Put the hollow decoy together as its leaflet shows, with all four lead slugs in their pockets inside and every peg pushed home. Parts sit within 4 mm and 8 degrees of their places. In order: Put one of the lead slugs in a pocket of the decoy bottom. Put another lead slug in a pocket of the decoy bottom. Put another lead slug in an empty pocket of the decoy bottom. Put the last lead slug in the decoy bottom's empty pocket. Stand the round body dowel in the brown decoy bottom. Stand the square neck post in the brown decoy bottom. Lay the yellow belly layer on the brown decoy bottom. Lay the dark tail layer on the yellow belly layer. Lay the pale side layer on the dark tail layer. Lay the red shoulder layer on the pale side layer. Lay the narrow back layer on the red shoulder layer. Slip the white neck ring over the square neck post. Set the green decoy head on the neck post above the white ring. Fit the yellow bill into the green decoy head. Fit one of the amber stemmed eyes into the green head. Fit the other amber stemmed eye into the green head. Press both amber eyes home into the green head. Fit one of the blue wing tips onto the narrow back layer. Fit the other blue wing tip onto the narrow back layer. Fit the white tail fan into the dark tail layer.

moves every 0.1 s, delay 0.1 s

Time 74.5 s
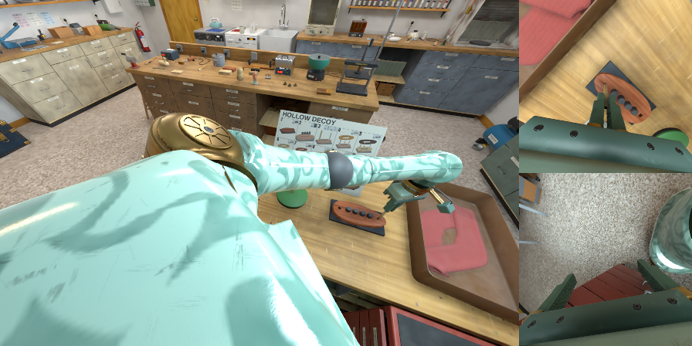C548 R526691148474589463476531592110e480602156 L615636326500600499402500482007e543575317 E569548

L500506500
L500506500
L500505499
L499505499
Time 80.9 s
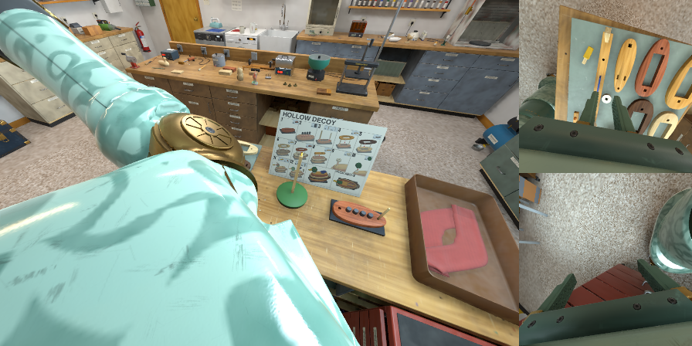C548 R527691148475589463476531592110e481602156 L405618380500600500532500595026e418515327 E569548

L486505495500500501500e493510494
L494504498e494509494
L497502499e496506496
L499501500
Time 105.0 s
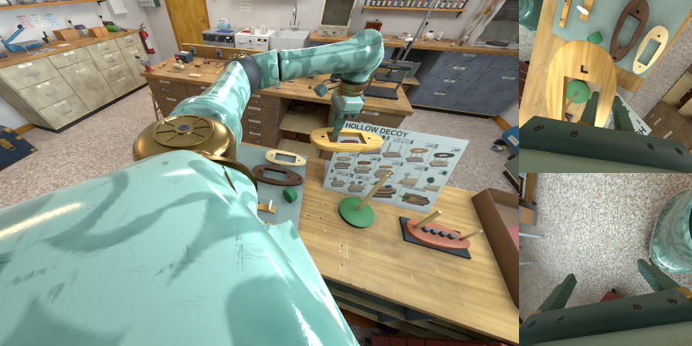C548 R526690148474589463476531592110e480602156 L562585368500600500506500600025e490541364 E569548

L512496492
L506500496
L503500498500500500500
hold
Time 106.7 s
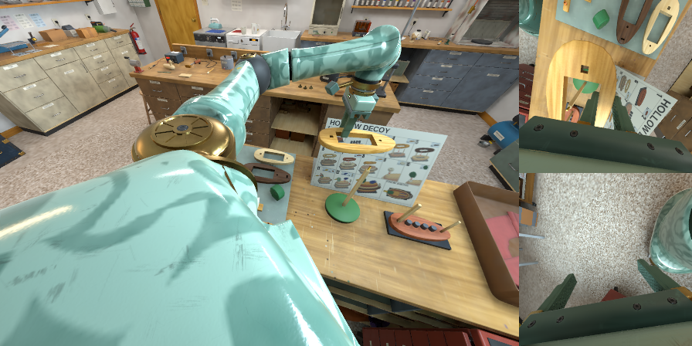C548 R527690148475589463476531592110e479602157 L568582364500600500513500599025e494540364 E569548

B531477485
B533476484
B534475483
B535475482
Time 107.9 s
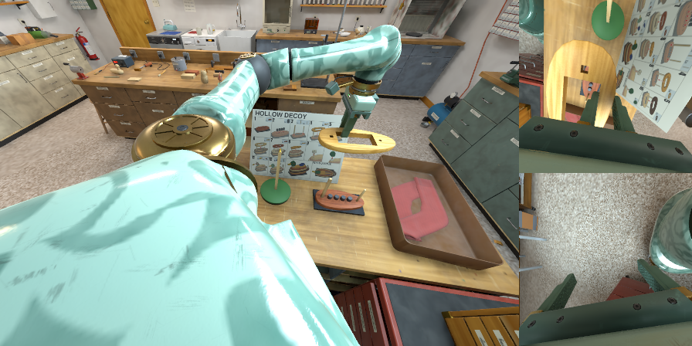C548 R526690148474589463476531592110e479602157 L568583364500600500513500599025e494540364 E569548

B515489492
B511493495
B506496497
hold
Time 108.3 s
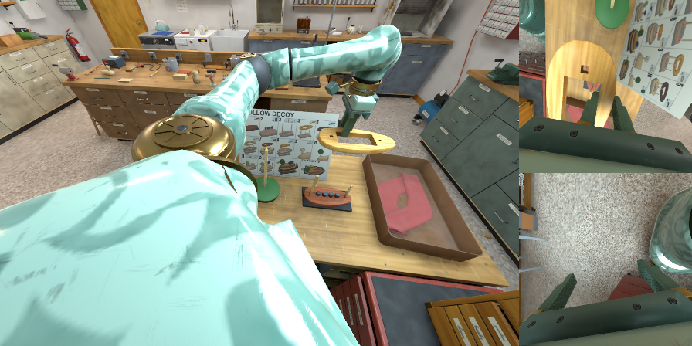C548 R526690148474589463476531592110e480602157 L568583364500600500513500599025e495540364 E569548

hold
hold
hold
hold
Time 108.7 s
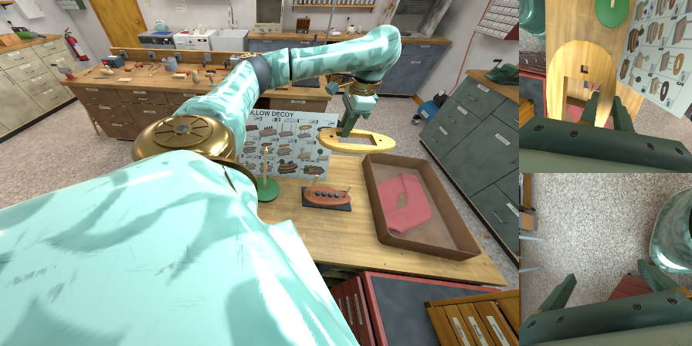C548 R527690148475589463476531592110e481602156 L568582364500600500513500599025e497540363 E569548

L500507499
L500517498
L500533499
L500548499
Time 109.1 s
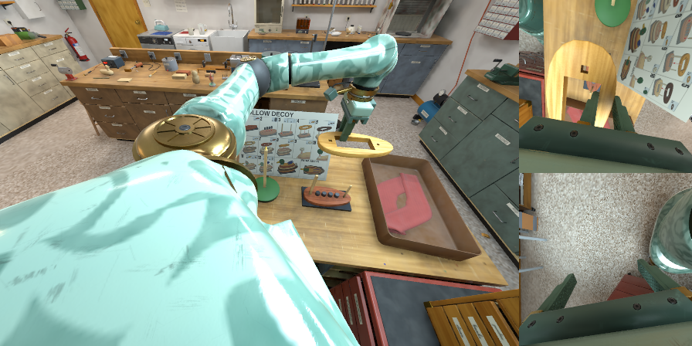C548 R526690148474589463476531592110e480602156 L568588364500600500513500599025e496542363 E569548

L500558500
L499559500
L499548500500501499500
L499534500
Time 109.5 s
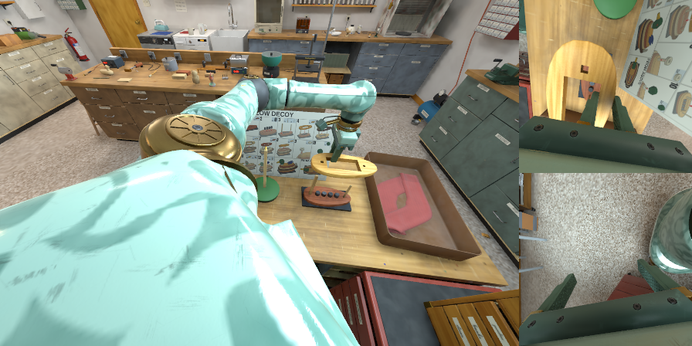C548 R526690148474589463476531592110e480602156 L568612364499600500513500599025e496551362 E569548

L500519499
L500508499
hold
hold
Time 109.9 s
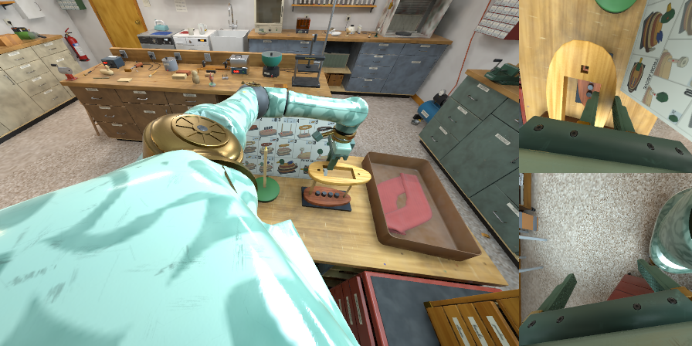C548 R526690148474589463476531592110e480602156 L568619364500600500514500599025e496556362 E569548

L500499500
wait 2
L501504499
L501508499
L500509499
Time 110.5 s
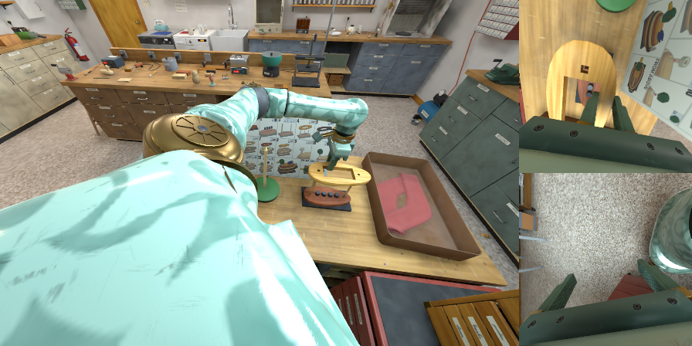C548 R526690148474589463476531592110e480602156 L568621364500600500514500599025e496556362 E569548

L499508500500499500500
L499506500
L500503500
hold
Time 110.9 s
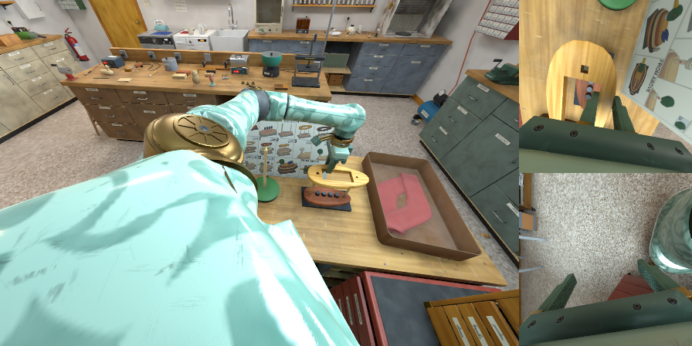C548 R526690148474589463476531592110e480602156 L568624364500600500513500599025e496557361 E569548

hold
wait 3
L500508499
L499517499
L499521500
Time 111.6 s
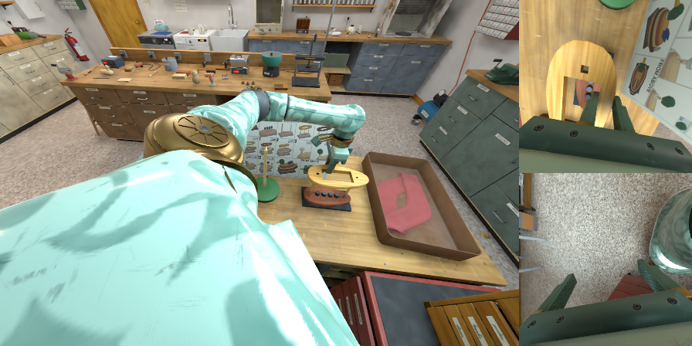C548 R526690148474589463476531592110e480602156 L568625364500600500513500599025e497558361 E569548

L499518500
L499512500
L499506500
hold
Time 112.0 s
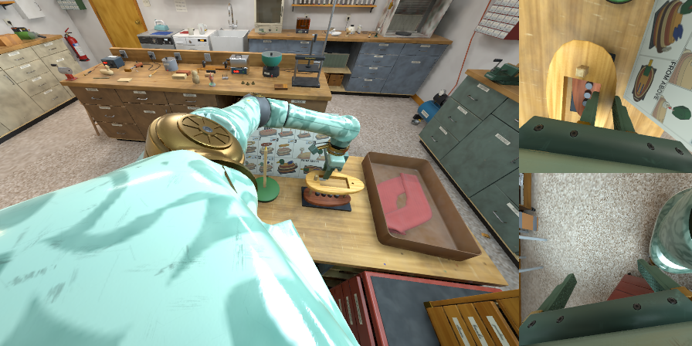C548 R526690148474589463476531592110e480602156 L568633364500600500513500599025e497561360 E569548

hold
hold
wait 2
L500506500
L500514500
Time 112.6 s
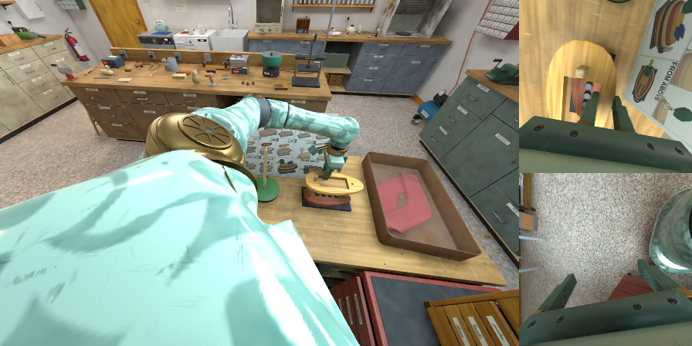C548 R526690148474589463476531592110e480602156 L568634364500600500513500599025e497562360 E569548

L500527499e505509496
L500536499500500499500e507513494
L500534499
L500526500
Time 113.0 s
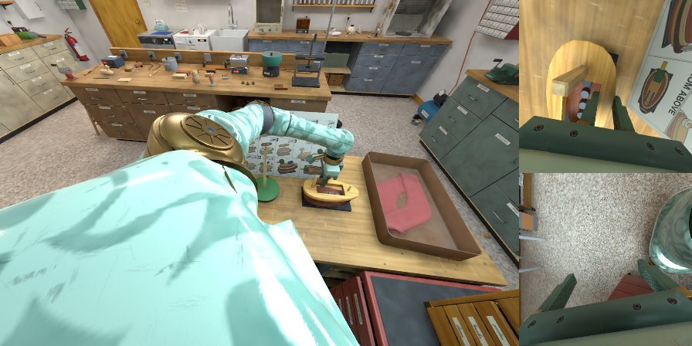C548 R526690148474589463476531592110e480602156 L568647363500600500513500599025e499566358 E569548

L499515500
L500507500
hold
hold
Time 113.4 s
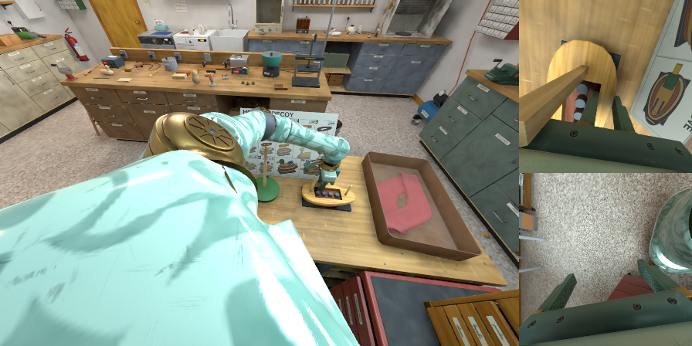C548 R526690148474589463476531592110e480602156 L568652364501600500513500599025e501569356 E569548

hold
L500501500500500500510
L500501500500500500507
hold
hold
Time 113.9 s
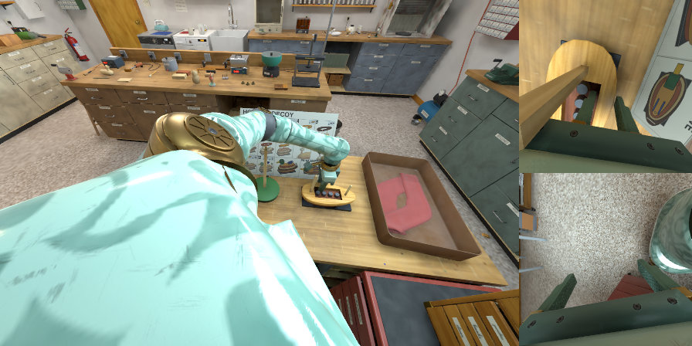C548 R526690148474589463476531592110e480602156 L568653364501600500513500599032e501570356 E569548

L499495500
L500488500
L500475500
L499459500
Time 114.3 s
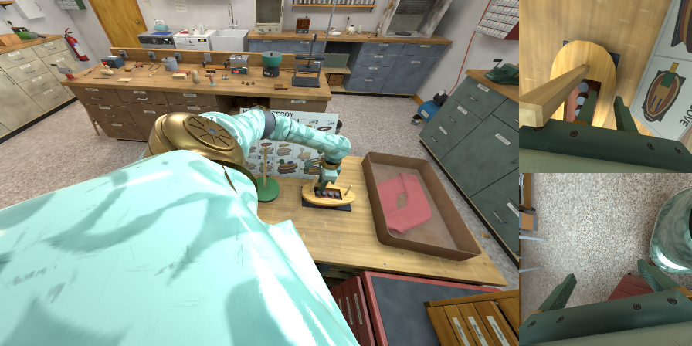C548 R526690148474589463476531592110e480602156 L568650364501600500513500599032e500569356 E569548

L499447501499497500510
L496441503499491500500
L493442505500484501500
L489447508500476501500
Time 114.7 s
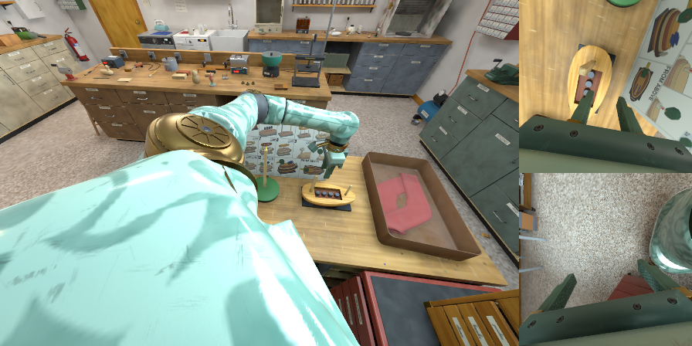C548 R526690148474589463476531592110e480602156 L567630364501600500507500600042e495559361 E569548

L481456513500471501500
L471464521500468501500
L462477527499466500500
L455492531499465500500
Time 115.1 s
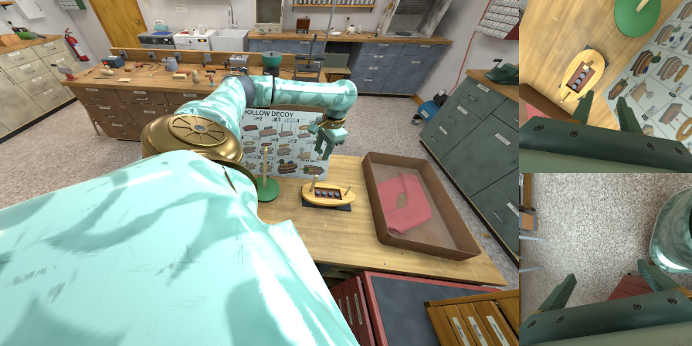C548 R526690148474589463476531592110e480602156 L557609372501600500462500592042e486550364 E569548

L450503531500464501500
L448507530500464501500
L447507527500465500500
L446507524500465500500
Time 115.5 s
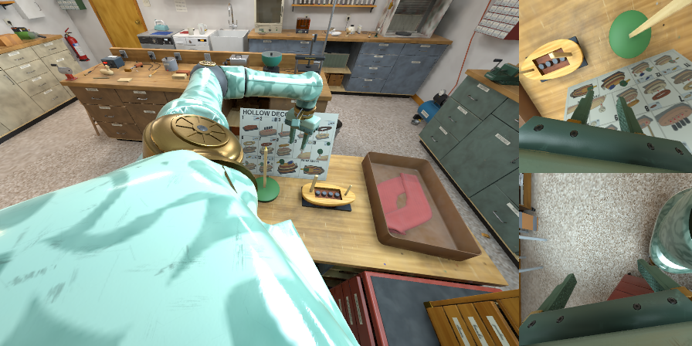C548 R526690148474589463476531592110e480602156 L536610385501600500420501560042e469544364 E569548

L445507521500465501500
L444507518500465501500
L443507514501465500500e465485487
L442507511501465500500
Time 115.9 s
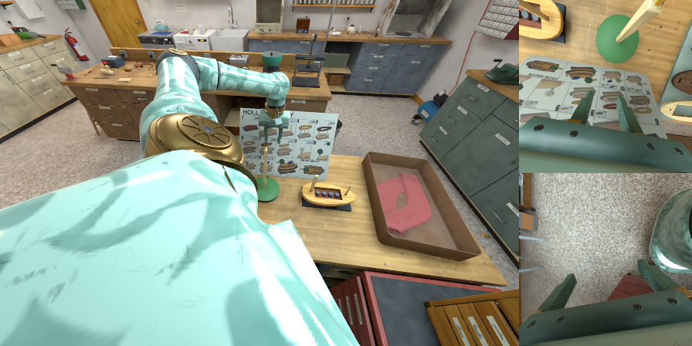C548 R526690148474589463476531592110e480602156 L515613393500600500402500518042e454537360 E569548

L442507508500465500500
L441507505500465501500
L441507502500465500500
L442507499500466500500
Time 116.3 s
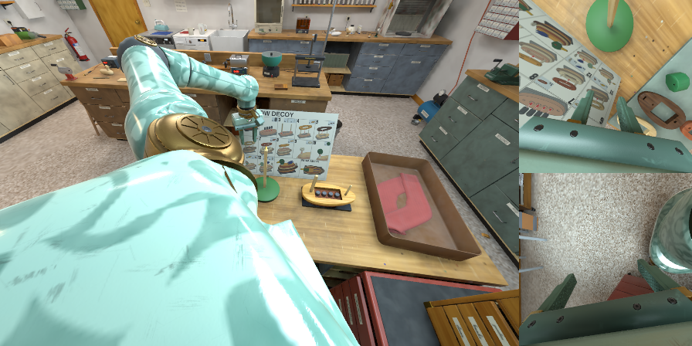C548 R526690148474589463476531592110e480602156 L487617396500600501409500460042e440531353 E569548

L444513497500466500500
L449524496500465500500
L459535497500466500500e497506499
L472544497499468501500
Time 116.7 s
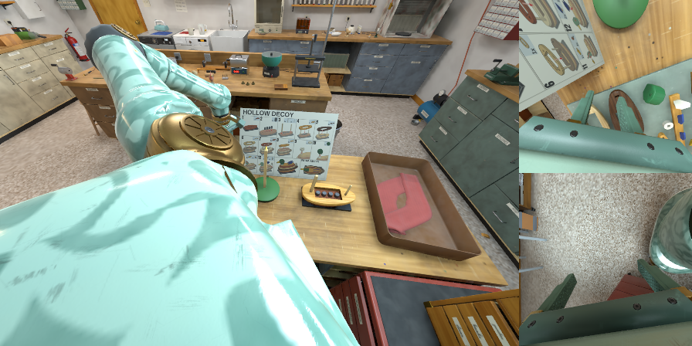C548 R526690148475589463476531592110e480602157 L464625395500600501441501419042e433525347 E569548

L484544498500475501500
L491538499500484501500
L496528500500492500500
L499519500
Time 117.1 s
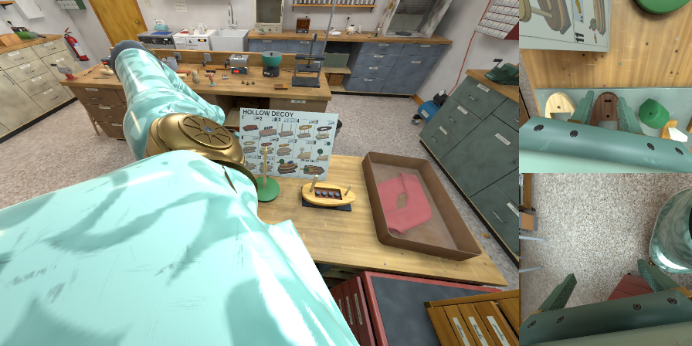C548 R526690148474589463476531592110e480602156 L457643395500600499470499405042e437532351 E569548

L499511500
L500505499500500500500
hold
L500500499
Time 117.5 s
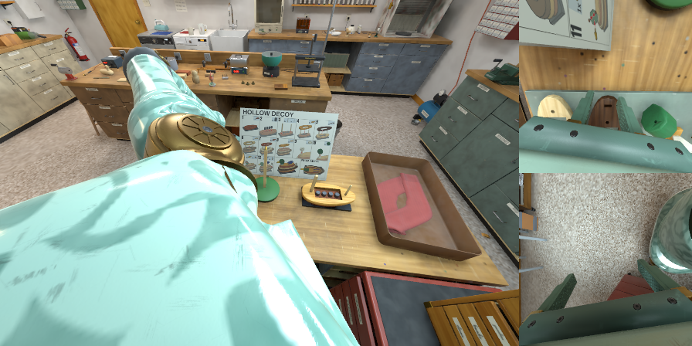C548 R526690148474589463476531592110e480602156 L457647395500600500472500404042e440535354 E569548

L500500500
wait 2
B499501505
B497503519
B494505537
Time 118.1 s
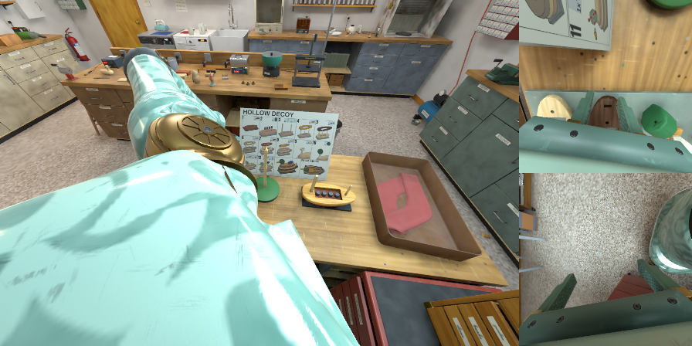C548 R526690148474589463476531592110e480602156 L457647395500600500471500404042e440535354 E569548

B491507551
B490508555
B491508551
B493506538
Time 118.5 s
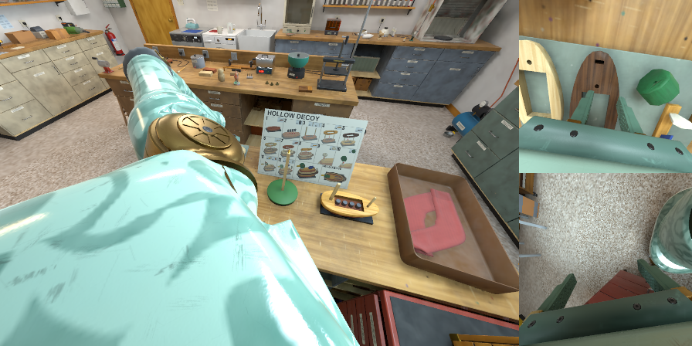C548 R527690148475589463476531592110e481602156 L457647395500600500471500404042e441535354 E569548

B496503519
hold
hold
hold
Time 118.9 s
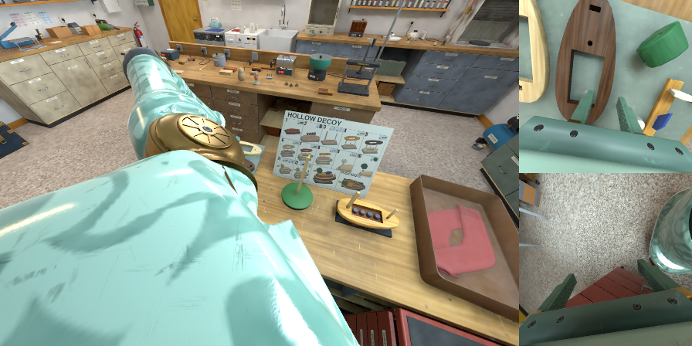C548 R527690148475589463476531592110e481602156 L457647395500600500471500404042e441535354 E569548

hold
hold
hold
hold
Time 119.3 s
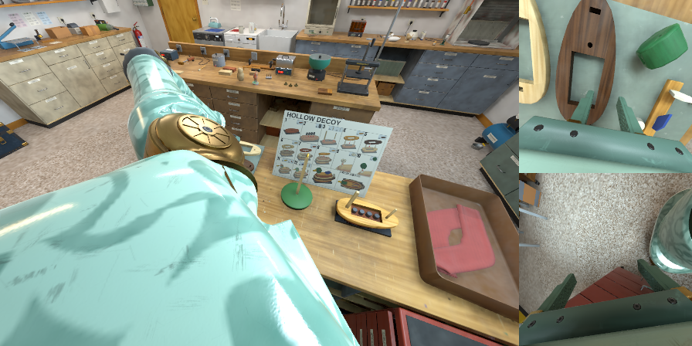C548 R527690148475589463476531592110e480602156 L457647395500600500471500404042e441535354 E569548

L500507501
L500515501
L501521501
L501522500
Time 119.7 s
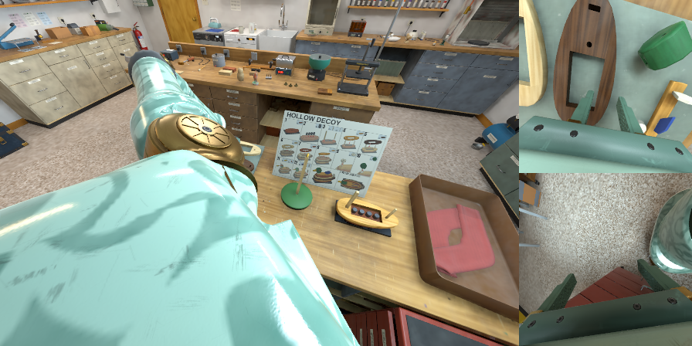C548 R526690148475589463476531592110e480602156 L457650395500600499471499404042e443537355 E569548

L500516500
L499508500
hold
L500500500
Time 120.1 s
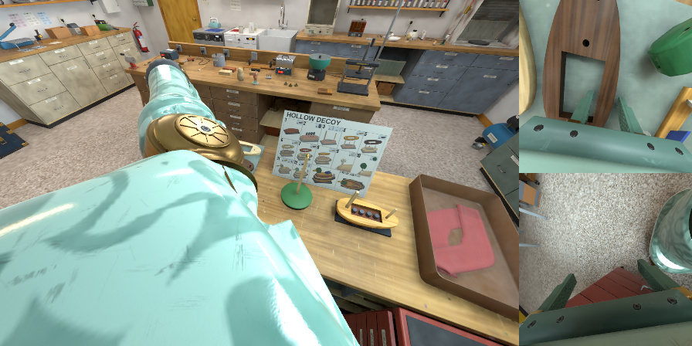C548 R526690148474589463476531592110e480602156 L457658395500600500471500404042e448541358 E569548

hold
L500500500501500500460
L500500500501500500460
L500499500500499500463
L500499500
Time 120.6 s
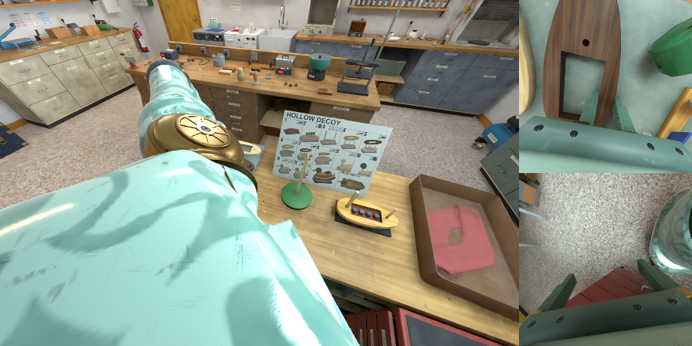C548 R526690148474589463476531592110e480602156 L457658395500600500471500404026e448541358 E569548

hold
hold
L500494499
L500486499
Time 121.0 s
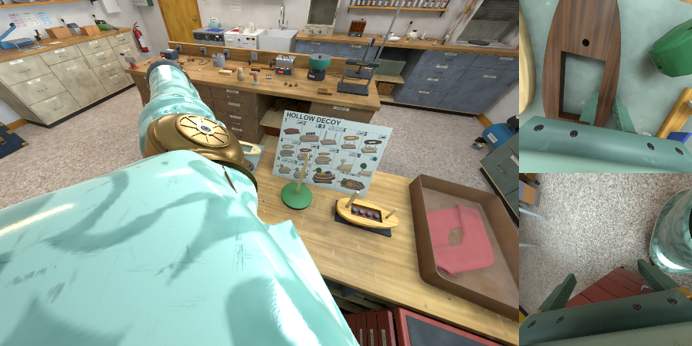C548 R526690148474589463476531592110e480602156 L457658395500600500472500404026e448541358 E569548

L500471499
L500455500
L500441500
L501434500
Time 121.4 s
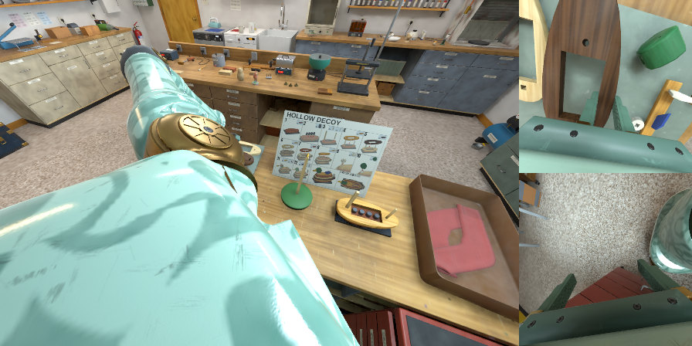C548 R526690148474589463476531592110e480602156 L457646395500600500472500404026e440534353 E569548

L505431500
L510432500
L520436500499501499500
L531441500e499482492
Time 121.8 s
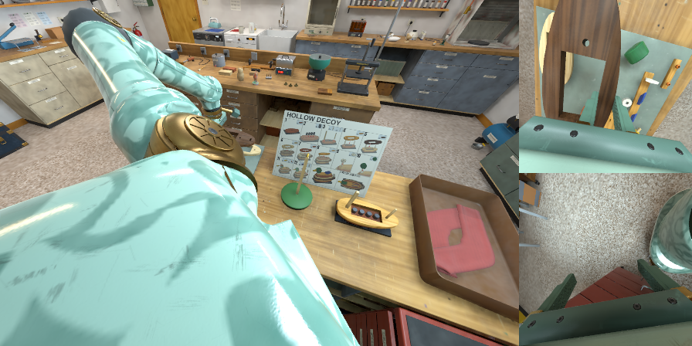C548 R526690148475589463476531592110e480602156 L460614395500600501472500404026e431520344 E569548

L546454500
L558468500500501500500
L566485499
L569496498
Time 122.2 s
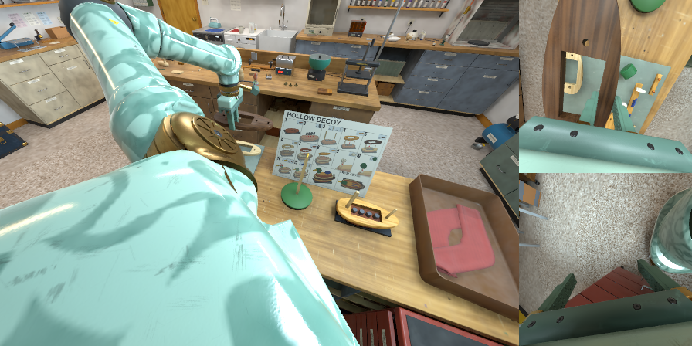C548 R526690148474589463476531592110e480602156 L480596396499600501470500404026e434514344 E569548

L570501495
L569502492e531533526
L567502489500501499500
L566502485
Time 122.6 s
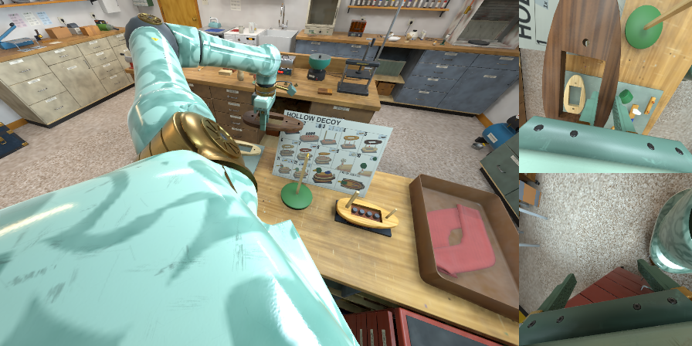C548 R526690148474589463476531592110e480602156 L510597393499600500470500405026e447523356 E569548

L563502481
L561502477
L561502473e549544506
L560502468
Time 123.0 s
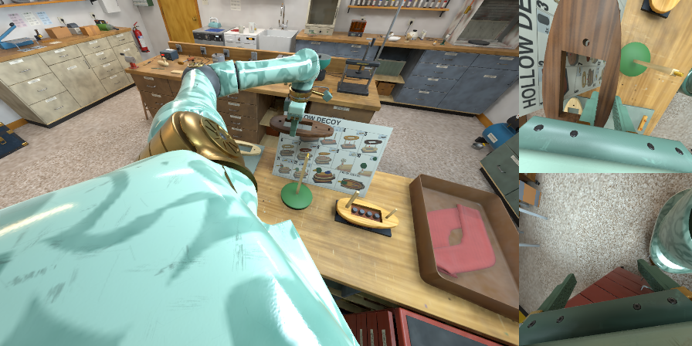C548 R526690148474589463476531592110e480602156 L536598384500600500470499405026e464545363 E569548

L559502463
L556503459500501499500
L553502456
L550501452
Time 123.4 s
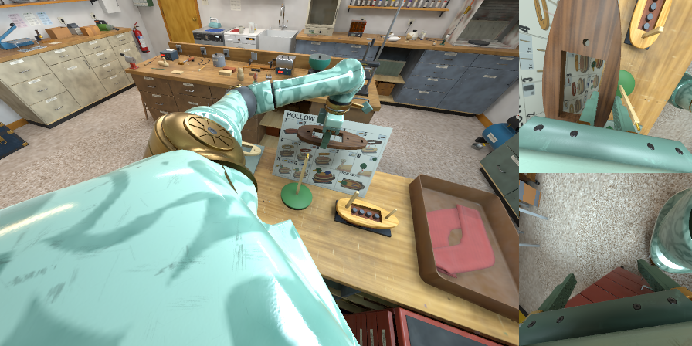C548 R526690148474589463476531592110e480602156 L558599370500600500469500405026e488557362 E569548

L547501449500501500500
L544502447
L542504444e545508479
L539507444e543510475
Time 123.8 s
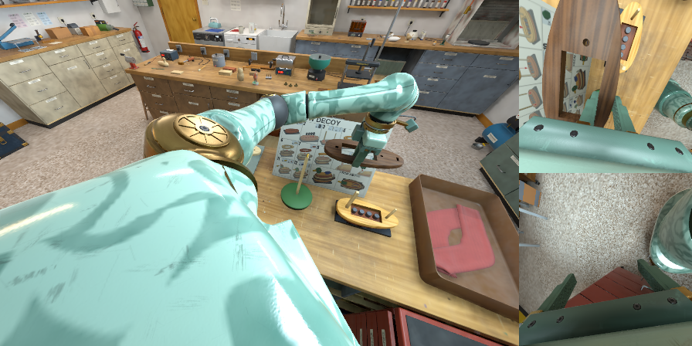C548 R526690148474589463476531592110e480602156 L581600346499600500468500405026e509560356 E569548

L536514448e538513473
L531523454500501499500
L522529468
L512530482
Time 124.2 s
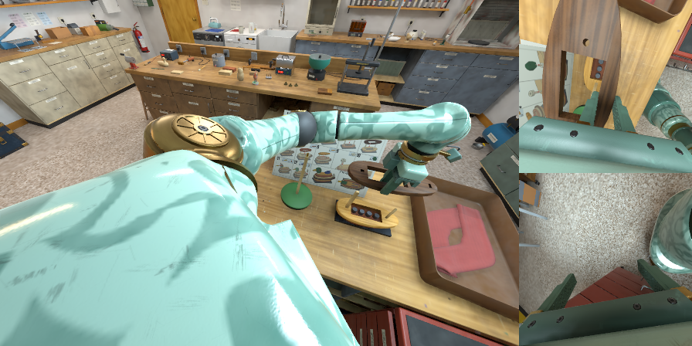C548 R526690148474589463476531592110e480602156 L596607325499600500467500406026e526565345 E569548

L504524492
L500517498
L500509500
L500504500
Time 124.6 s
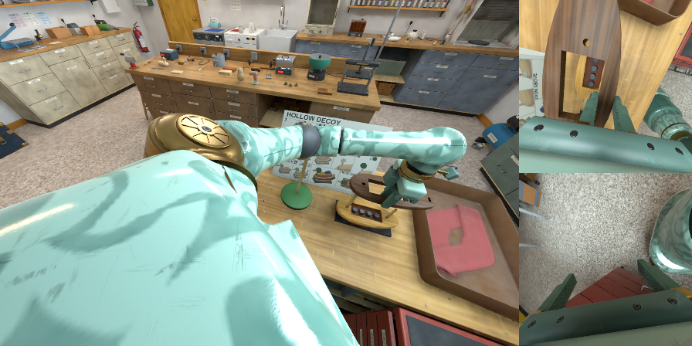C548 R526690148474589463476531592110e480602156 L598616322500600500467500406026e528571340 E569548

hold
hold
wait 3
L499506499
L498512498
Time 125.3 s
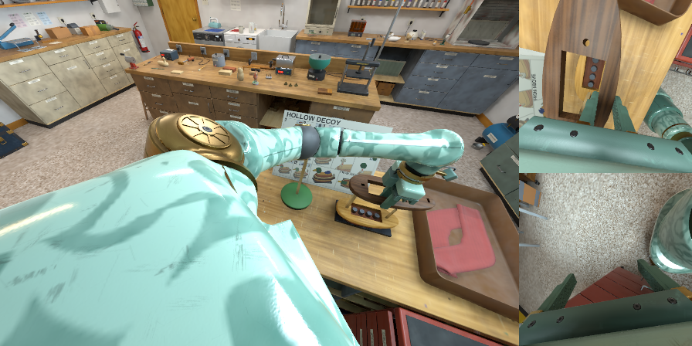C548 R526690148474589463476531592110e480602156 L598617322500600500467500406026e528572339 E569548

L498513499
L499510500
L500507500500500500500
L500505499
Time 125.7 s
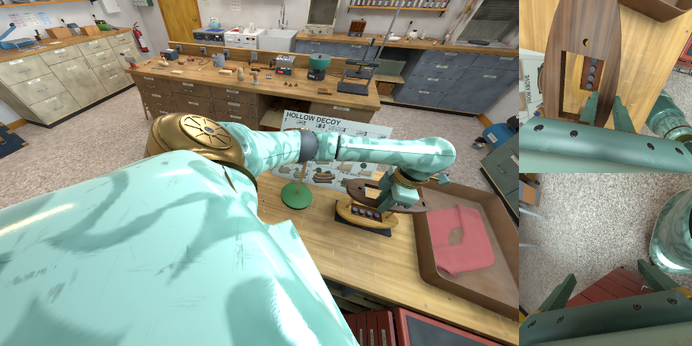C548 R526690148474589463476531592110e480602156 L597622321500600500467500406026e527574339 E569548

hold
hold
hold
hold
hold
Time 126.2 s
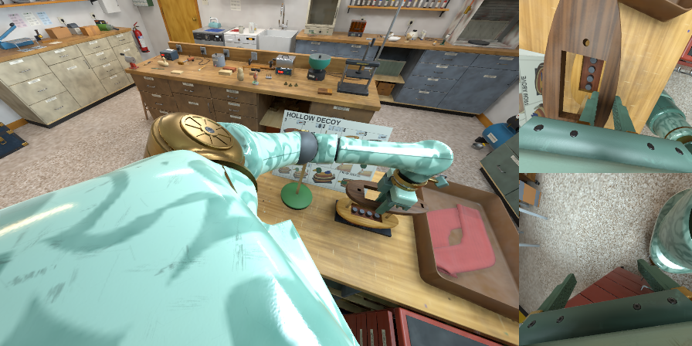C548 R526690148474589463476531592110e480602156 L598624321500600500467500406026e527575338 E569548

L500508500
L500517500
L500520500
L500517500
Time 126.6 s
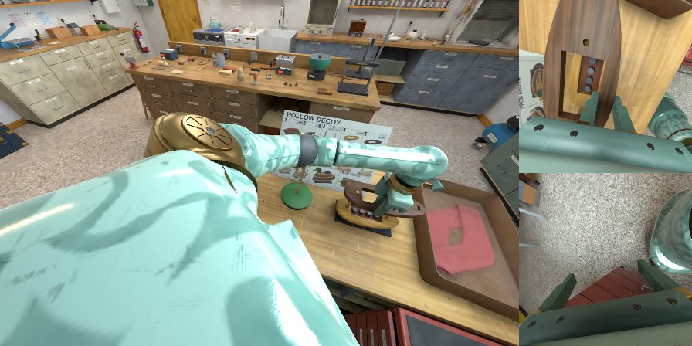C548 R526690148474589463476531592110e480602156 L598629321499600500467500406026e527577337 E569548

L499512500
L500507500
hold
hold
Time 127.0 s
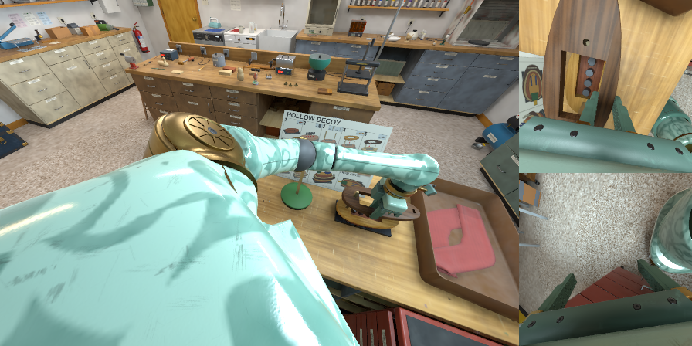C548 R526690148474589463476531592110e480602156 L598633321500600500467500406026e527579336 E569548

hold
L499499500
hold
hold
hold
